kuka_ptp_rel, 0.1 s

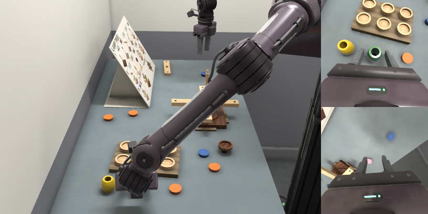R joints 109 65 -127 117 -69 -2 -16, 396 -299 171, 0 0 -100, -42 -91 0, 43. L joints 64 68 -117 58 -16 54 34, 446 460 34, 23 -64 -73, -94 -34 0, 62. Torso joints 826. Base. Camera 166 1192 764, 24 -83 -51, -96 -28 1

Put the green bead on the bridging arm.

L: PTP_REL {A1 -0.01, A2 -0.04, A3 0.00, A4 -0.05, A5 0.01, A6 0.02, A7 0.02}
L: GRIP(30.4)
